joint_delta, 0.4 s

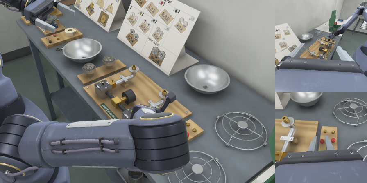R joints 45 54 42 121 23 -39 103, 539 -210 38, 75 13 -65, 18 -98 1, 26. L joints 33 1 -9 123 59 78 42, 367 236 296, 48 -84 -26, -87 -48 -7, 110. Torso joints 569. Base. Camera 39 -691 765, 44 62 -65, 81 -58 -1

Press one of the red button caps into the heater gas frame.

R504527492487484494501500 B500500500
